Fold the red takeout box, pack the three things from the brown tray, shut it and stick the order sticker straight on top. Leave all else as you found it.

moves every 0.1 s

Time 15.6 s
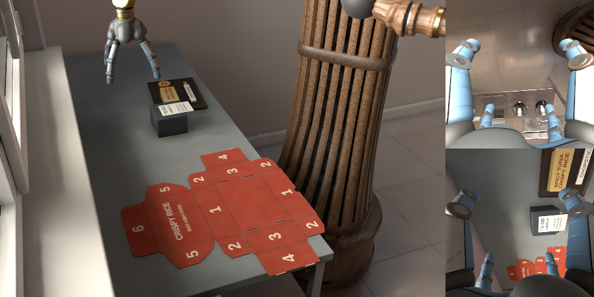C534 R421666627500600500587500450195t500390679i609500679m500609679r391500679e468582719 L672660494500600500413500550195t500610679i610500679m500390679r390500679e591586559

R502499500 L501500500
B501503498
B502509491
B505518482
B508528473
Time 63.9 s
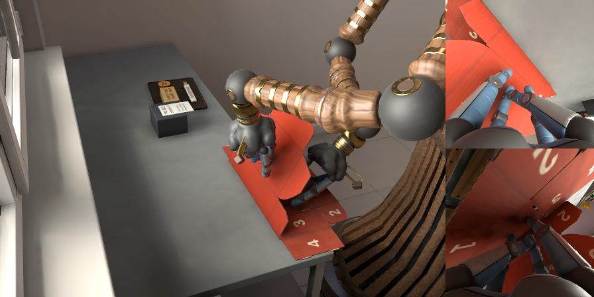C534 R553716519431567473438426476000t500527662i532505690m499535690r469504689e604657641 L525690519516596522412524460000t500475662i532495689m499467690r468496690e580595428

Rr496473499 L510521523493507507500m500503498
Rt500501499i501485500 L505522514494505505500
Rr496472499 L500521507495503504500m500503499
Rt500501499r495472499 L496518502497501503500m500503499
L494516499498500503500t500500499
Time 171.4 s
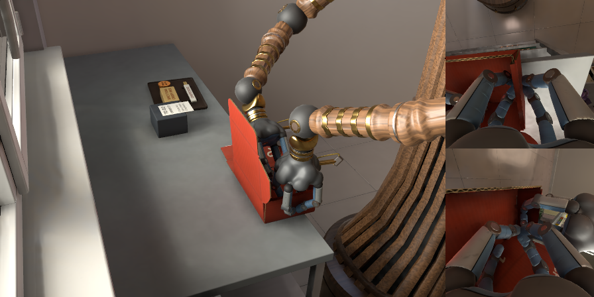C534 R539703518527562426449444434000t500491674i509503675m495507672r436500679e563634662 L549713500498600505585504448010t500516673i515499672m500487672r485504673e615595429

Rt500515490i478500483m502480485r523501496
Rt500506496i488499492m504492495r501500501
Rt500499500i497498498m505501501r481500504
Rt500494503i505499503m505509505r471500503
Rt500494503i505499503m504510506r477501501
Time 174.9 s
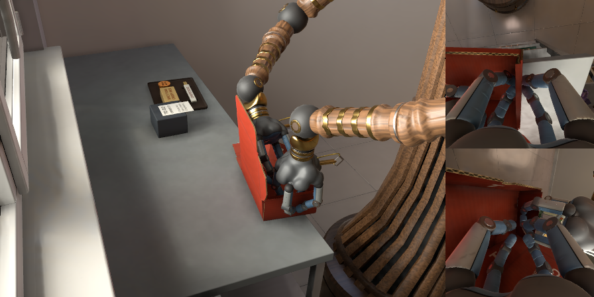C534 R541702519528562427449444434029t500476679i524500679m500524679r476500678e564634663 L550713500498600505586504449010t500516673i516500672m502486672r486502673e616595429

Rt500502500i497500500m500497500r502500500 L501501500500496500500
R500501500501500500500t500505500i495500500m500495500r504500500 L501501500500495501500e500501500
R500502501502500501500i495500500m500495500r504500500 L502501500501495501500
R500503501502500501500t500505500i495500500m500495500r505500500 L501501500501495501500
R499504500502500501500t500505500i495500500m500495500r505500500 L501501500500495501500
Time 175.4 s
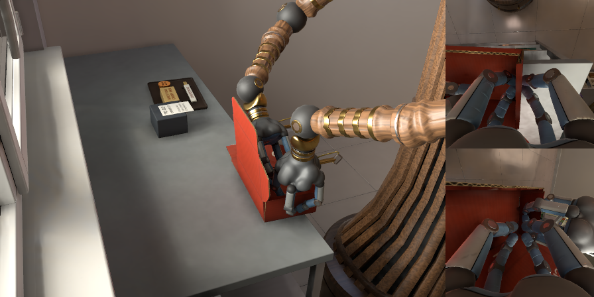C534 R540703519527564428450446433018t500481679i519500679m500519679r481500679e563633663 L550713500498600506589504456010t500516673i516500672m502486672r486502673e616596428

R499506500503500502500t500505500i495500500m500495500r505500500 Lt501490494i482513488m488519487
R498506501504500502500t500505500i494500500m500494500r505500500 L501501500500498500500
R498506501504500501500t500505500i494500500m500494500r505500500
R499506501503500501500t500505500i494500500m500494500r505500500
R500505500503500501500t500505500i493500499m500493499r506500500
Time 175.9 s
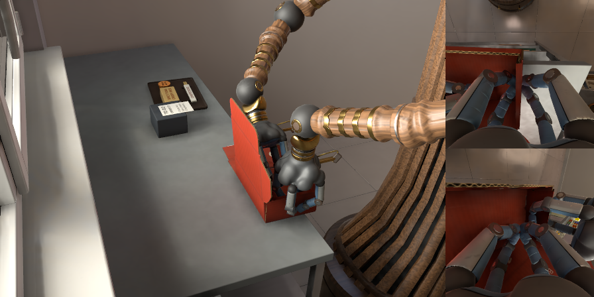C534 R539707520526569432451449430005t500488680i512500680m500512680r487500680e560632661 L550713500498600505591504459010t500516673i516500672m502486672r486502673e616596429

R499504501503500501500t500506499r507500499
R499504501502500501500t500504498i494500497m500494497r505500498 Lt501490493m487519486
R500503501502500501500t500507496i490500495m500490495r509500495 Lt501490493i482512488
Ri489500495 Lt501490494
Lt501490494r519482486
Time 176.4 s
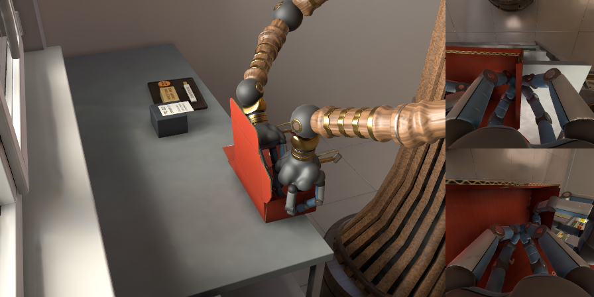C534 R538709520525572435452451427002t500490680i511500681m500511681r488500680e558631659 L550713500498600505591504459011t500516673i516500672m502486672r486502673e616596429

Lt501490494m487520486
Lt501490494
Rt500506497i491500495r508500496 Lt501490494
Rm500491495 Lt501490494
Ri491501495 Lt501490494m486520486
R500500500r507500496 Lt502490494
Rt500505497m499491495 Lt502490494
Ri492501495 Lt502490494i482511489
R501499501m499492495 Lt502490494m486520485
Rt500505497 Lt502490494r519483486
R502501499499501500500 Lt502490494i482511488
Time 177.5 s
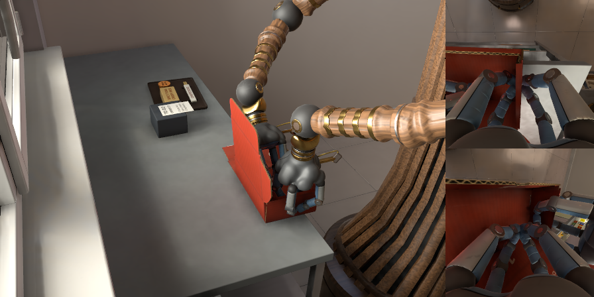C534 R538709520525572435452451427002t500490680i511501681m499511680r488500680e558631659 L550713500498600505591504458011t500516673i516500673m502486672r486502673e616596429

R504504495497501499500 Lt502490494m485520485
R505507492495501498500e508510494 Lt502492496i485511491m485516489r514484490
R506508490494501498500t500504497i492502496r507499496 Lt502494497i487511493m485513491r512485492
R506508491494502498500i493502496 L500498500502500501500t502495497i489510494m486511492r510485493
R506506492494502498500r506499496 L500492500504500502500t502496498i491510495m487509494r509486495
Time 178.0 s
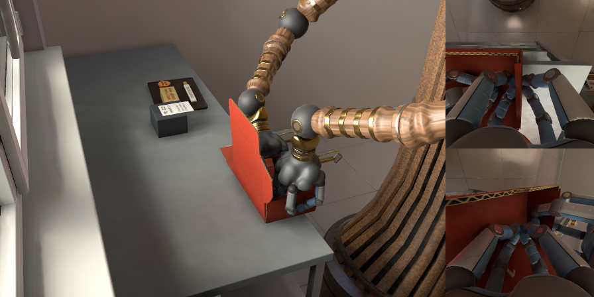C534 R541713515526564427448446434002t500489679i511501680m499511680r488500680e564637657 L550712500498600507591505458012t500517674i516500673m501485673r485502673e617596428

R504504493495501499500m499493496 L500485500505501503500t502497498i492510495m488508495r507487495
R504503493495500499500i493501496 L501479500507501503500t502498499i493510496m489507496r506488496
R505503491493500498500 L502479500507501502500t502499499i494510496m490507495r506488496
R507507488492500497500t500512494i480500488m499479488r517498490 L501482501506502502500t502498499i494508497m493507495r508489495e511493491
R507508486492500497500t500520487i468500478m499467477r529498480 L500487502505501502500t502496498i494505496m495507495e507494494
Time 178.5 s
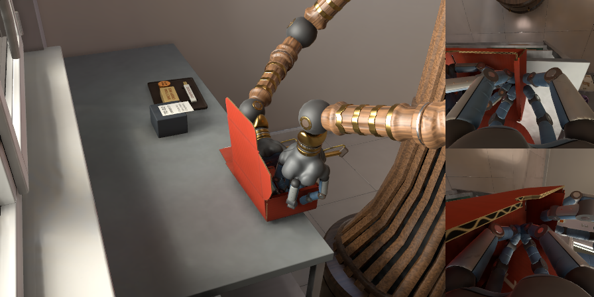C534 R542714510527553420445440442000t500491678i510501680m500511680r490501678e571644654 L551704500494598517590513457018t500520676i518503675m496483674r478501677e624594423

R507507486494500498500t500524483i462500471m499461471r534498474 L499489502t501496498i493503496m497507496r513490492e503497497
R508505487t500524484 Lt501496498r514490492
R507504489499500499500i463499472 Lt501496498i493502496
R505504493499500499500r534498474 L500493501501501501500t501496498m498507496r512491493
R503506498t500524484m500462472 L499486499502501501500t501497498
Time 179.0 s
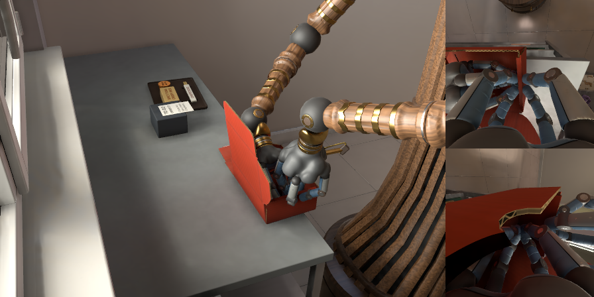C534 R544716504528549418445438444000t500492678i510501680m500511680r491502678e574647648 L550702500493598519589514458017t500520675i518502675m497483675r479501676e626592421

R502506501r534498475 L499482498503500501500t501497499i493502496
R503504501i462499472m500461472r535498475 L499482497t500499499i495497497m503504497r508500495
Rt500524484m500461471 L500491496505501501500t500492496i489496493m504511493r514503492
Rr535498474 L500499496510501503500t500487493i482497489m502518489r520503488
L502503494516500505500t500506506i509499508m500490508r491500507e535519492
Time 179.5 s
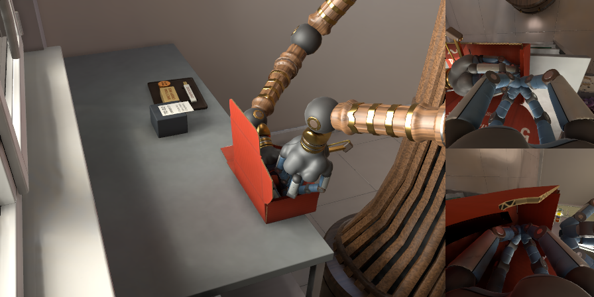C534 R544716504528549417445438444000t500493679i510502680m501511681r491502679e575648648 L550696498490594531588523459003t500513672i510501671m500490671r490501671e633592418

L502503492521500507500t500507507m500490509r490499509e547527493
Rt500519487i469498478m500468477r527497480 L502502492521500508500t500504505i507499507m500493507r493499507e546531498
Rt500512492i478498486m500476486r518497488 L501502494517499507500t500499500i499499500m500501500r501500500e536529503
Rt500506496i487497492m501486492r509496494 L500501497511499504500t500488494i483500491m500517491r517500491
Rt500502498i493497496m501492496r503496497 L500500499505500502500t500498499i497500498m500503498r504500498
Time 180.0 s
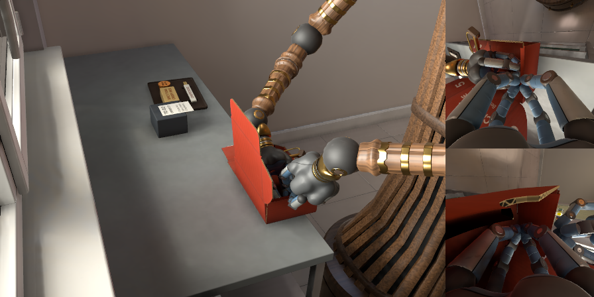C534 R544716504528549417445438444001t500491679i511501681m501511681r491502679e575648648 L550696496480579558585543470005t500513676i511500675m500488675r489500675e654605416

Rm502492496r503496497 Lt500495497i493500496m500508496r508500496
Rt500508496i486498492m501486492r509496494 Lt500501501i501500501m500499501r499500501
Rt500517490i473499482m500473482r522497485 Li499500500m500501500r501500500
R501499501500500500500t500525483i461499471m500462471r533497475 Lt500502501i502500501m500498501r497500501
R501499501t500525483i461499471m499461471r533497475 Lr499500501
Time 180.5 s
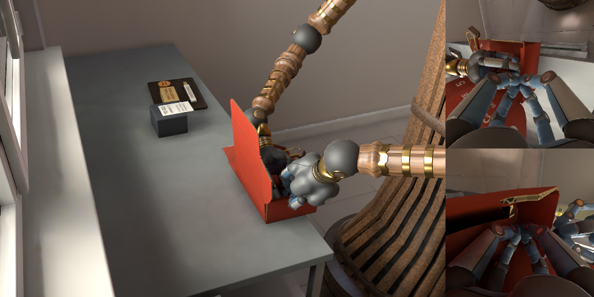C534 R544716504528549418445438444000t500491679i510500680m501510680r491502678e575648648 L550696495480579558585543470009t500515677i513501676m500486676r487500676e655606417

Lt500500501
hold
Rt500525483i462500471r533498475 Lt500499500
Rm499461471r534498475 Lt500502501i504499503m500497503r496500502
R500501501500500499500t500520488i469500479m500469479r526498482 L500499501
R500503501t500513492i478500486m500478486r518499489 L499500501
R501503501499500499500t500507496i487501493m500487492r509499495 L500500502501500500500m500499500
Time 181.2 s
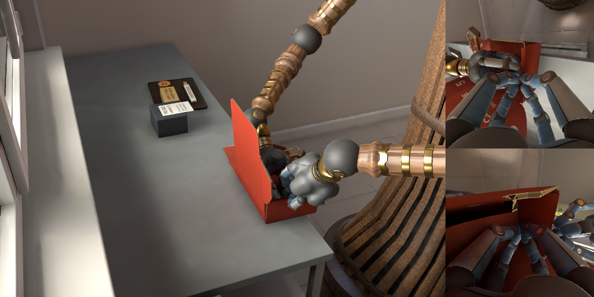C534 R544716504528549417445438444000t500491679i511500681m502511681r492502678e575648647 L549696495480579558585543470014t500517679i517500679m500483679r484500679e654606417

Rt500503498i493500496m500492496r502498498 Li501500500
Rt500507496i486500492m500486492r508498495
Rt500516490i473500482m500472482r522498485
Rt500525483i461500471m499461471r533497475
Ri461500471m499460471r533497475 L500499501
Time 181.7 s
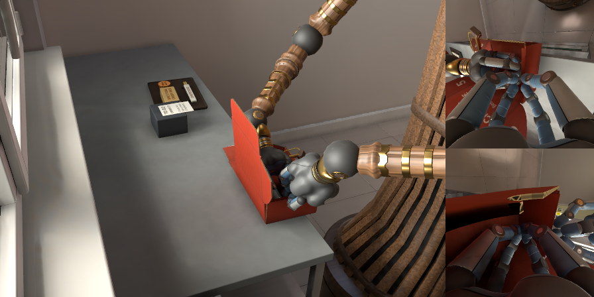C534 R544716504528548417444438445000t500492679i510501680m502512681r492503678e575648647 L549697496480579559585544470015t500517679i517500679m500482679r483500679e655607417

Rm498461470r532497475
R501501501 L500499501
Rt500525483m498460470r533497475
Ri461500471 L500499501
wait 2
L501503501
L501506500
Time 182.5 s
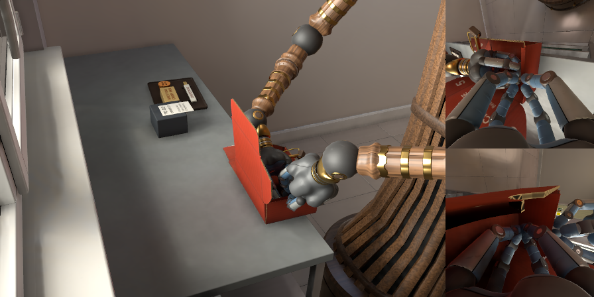C534 R544717504528548417444438445000t500492679i510500681m502511681r493503678e575648647 L549697496480579559585544470015t500517679i518500679m500482679r483500679e654607417

R501499499 L500506500499500501500
R501498498 L500505500
R501497497t500525483 L500503501
R502497497 L500502503r497500501
R502497497m498461471 L500501505r496501502
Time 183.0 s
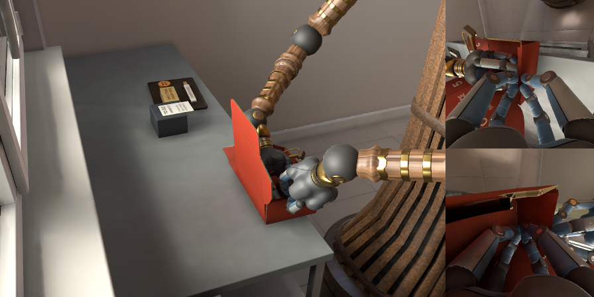C534 R544716503528549417444438445000t500491679i510500681m502510680r492502678e575648647 L549699495479579558585544470015t500517679i518500679m500482679r486500677e655608418

R503496496 Lr495501503
R503496495 L500501506r495501503
R504496494 Lr494500504
R504496494t500520487i469501478m499470479r526498481 L500502507501501499500
R504496494t500514491i477502486m500478486r518498488 Lr493498505
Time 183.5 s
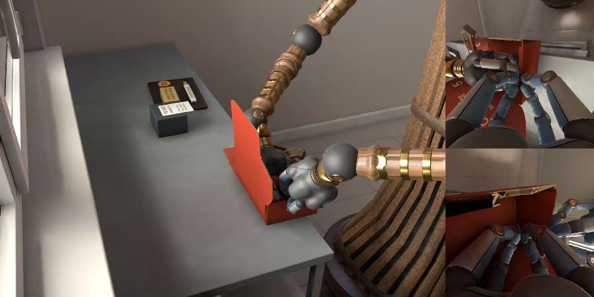C534 R544715502528549417444438445000t500490680i510499680m501509680r491501679e574648646 L549699495480579557585544470016t500518679i518500679m500482679r485502677e654608417

Rt500508495i487502492m500488493r509498494
Rt500504497i493503496m501494496r503498497 L501503508r492497505
Ri494504496 L501506507r491496505
Rm500495496r504498497 L502508506r490496505
Rt500505497m500495497 L502510505r489496506
R504498497i494505497 L501511505r487498507
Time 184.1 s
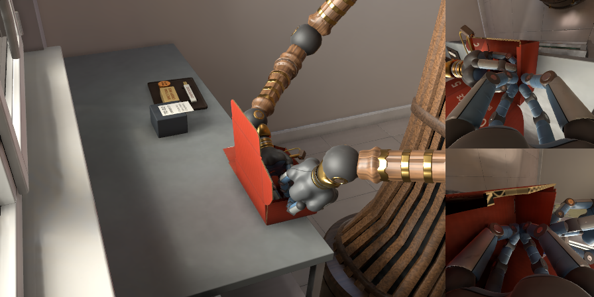C534 R544715502528549417444438445002t500488680i510498680m500509679r489499679e574648646 L549700494479579558585544470015t500518679i518500679m500482679r488498675e655609418

R503498500i495505497m500495497 L501511505r485500509
R501499504i495506497r504498498 L501511505r482501510
R500499507t500504497m500495497 L501512505i499502500r479503511
R498499508 L502513504i498503499m497503499r477504512
Ri494504497e497498503 L502512502i497505499r474504513
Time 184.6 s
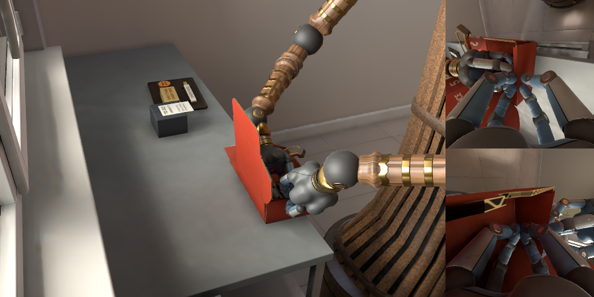C534 R544715504528548417444438445004t500488679i512500680m501511680r489500678e575648648 L549702494479578559584545471019t500518679i520496679m503479680r477498683e656611419

R499500502 Li496506499m495505498r501502499e493500501
Ri495503497 Li496507499m494506498r511501494
Rt500500499i499503499m499499499r500497500 Li495508499m493507498r512501494
Li495509499
Ri499503499 Li494509499m492508498r503500499
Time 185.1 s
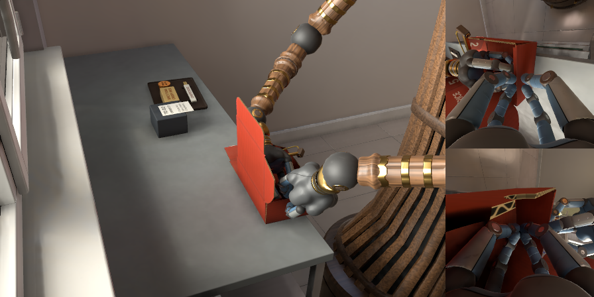C534 R544715505528548417444438445006t500487679i512501680m500512680r489499679e574648648 L549702494479578560584545471018t500518679i520496679m503479680r480500680e655610419

R500497502t500501499 L502507502i494510498m492508497
R498489507501500500500 L502498501i494510498m492508497
R495480515503500501500t500501499 L502488501i495510498m492508497
R492472525507500503500t500499498i499502497m501498497r500499498 L501480500
R490468533511500504500i498502497m501497497r501499498e472466533 L502476501t500496498i493500496m500507496r508498496
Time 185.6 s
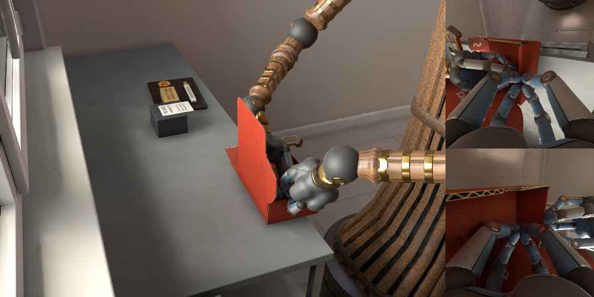C534 R541708511527553420445440442008t500485678i512502679m499513679r489498678e571643657 L549697494480579559585544470013t500518679i515505679m497485679r481502680e655607417

R490466536513500504500m501497497e469460531 L502484501t500493497i491496495m503508495r512498494
R489466537512499503500t500504497i493502496m501492495r506499496e473461528 L500494503498500500500i490496495m503509495r513499494
R488470539507499502500t500498499i501502498m501500497r498499498e485470528 L497497509492500497500t500494497i490498495m501510495r512498494
R488475541t500485501i517502501m501516500r483499501 L494496517484501494500t500495497i489500494m499510494r510498495
R489481543496499498500t500477502i527502502m501526502r473499503 L491494526477501492500i489500493m499511493r510498494e440479510
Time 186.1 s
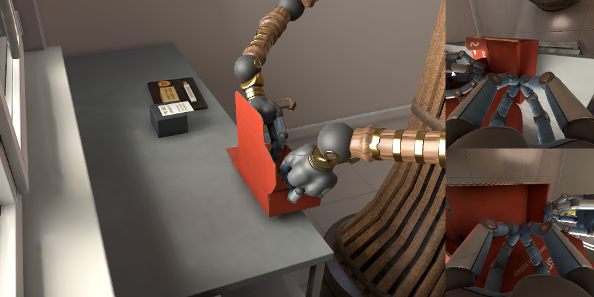C534 R535691532523567430448447433016t500480677i515503677m500515676r485497676e562625675 L548693497484586548586535464006t500512677i513500678m501487678r487502677e645598415

R489485544490499496500i524500503r477500503 L488493531473500491500t500495497i488500493m499512493r511498494e435498525
R490486544488499495500t500492501i513499502r487501502 L488497530472500491500t500494496i487501492m499512492r512498492e434511537
R490487542488500496500i504499500m500504500 L489501527472500491500i486501492m499513492r513498492e436518547
R490493542487500497500t500495500i506499500m500507500r493501500 L492515522478500494500t500493496i485501491m499514491r514498491e451523546
R489502545487499499500t500489500i511499500m500511500r489501500 L495535517489500497500t500492495i485501490m499515491r515497491e474525534
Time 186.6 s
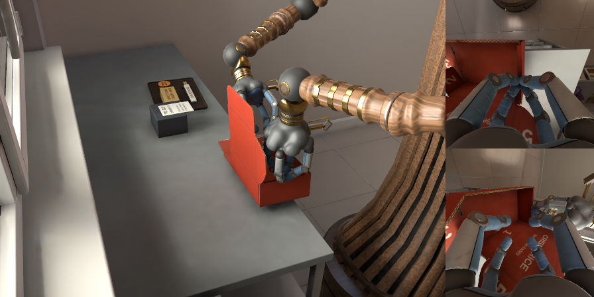C534 R529684553526552419445439443055t500462679i538502679m500537679r463498679e580631690 L543693509498600505589504455004t500512676i512499677m501488677r488503677e614603434

R492514539488499501500t500485500i515499500m500515500r485501500 L498544510t500491495i484501490m499516490r516497490e490524523
R495527527490499502500t500484500i517499499m500517500r483501500 L500542504t500492495i483501490m500516490r517497489e498520516
R497535512493499502500t500484500i517499499m500518500r482501500 L503553502t500491495i482500489m500517489r518496488e502524515
R500487488504500499500t500485500i516499500m500516500r484501500 L497502498t500490495m500518489r520497488
R502475485t500480502r488500500 L497501498t500490494i480501488m500519488r521497487
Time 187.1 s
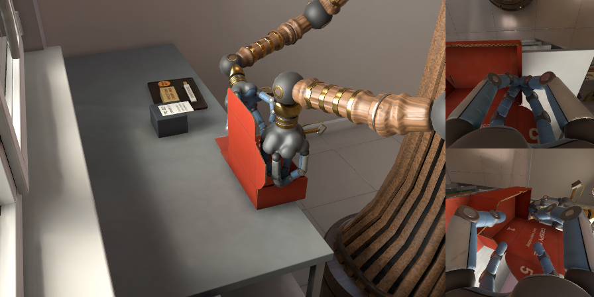C534 R526689567527540412445431452103t500440678i562501679m500563679r439500679e588637689 L541699513500600499589499455003t500511675i511499676m501489676r487503677e610606439

Rt500490501r493500500 Lt500489493i480501487m499520487r521497486
Rt500498500 L504502500t500488493i478501486m499521486r522497485
Rt500501500 Lt500487492i477500485m499522485r523497484
R503497500 L503503500i476501484m499523484r524497483
R504496501 L502505499t500486491i476501483m499524483r525497482
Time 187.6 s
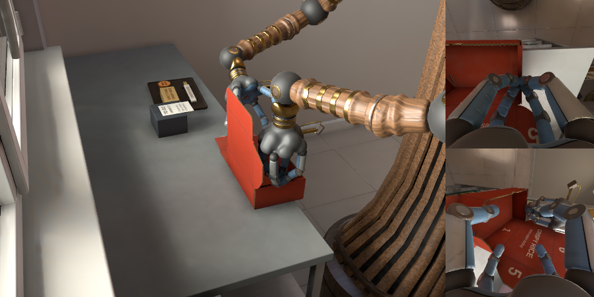C534 R527686566527542413446432451116t500432679i568500679m500568679r432500679e588636691 L540699513500600499589500455002t500511676i511499676m501489676r488503677e610606439

R504496504e501496504 L504506495t500485490i475501482m499525482r526497481
R502498509e501495504 L508506488i474501481m499526481r527497480
R500500512e501497504 L512506482t500484489i473501480m499527480r528497479
R499500512 L513506479
R499500510 L513506479
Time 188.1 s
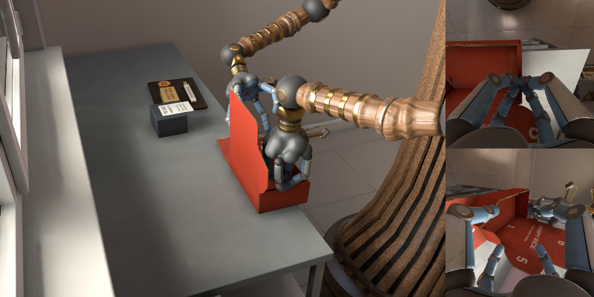C534 R527685571526542413446432451116t500432679i568500679m500568679r432500679e590634694 L543699507500600500589500455002t500511675i511499676m500489676r487503677e615605435

R499500508 L512506480
R500500505 L509506485
L506506492
hold
hold
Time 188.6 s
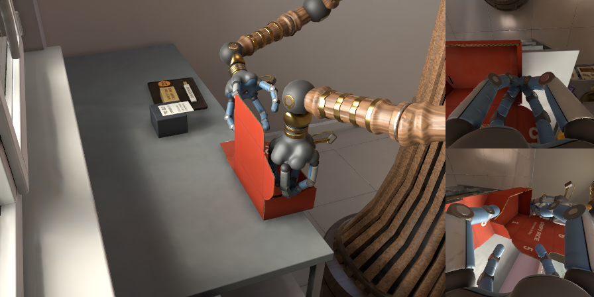C534 R526686573527542413446432451116t500432679i568500679m500568679r432500679e590634694 L546699501500600500589500455002t500511675i511499676m500489676r487503677e620605431

hold
R501499499
R501499498
R501499497
hold
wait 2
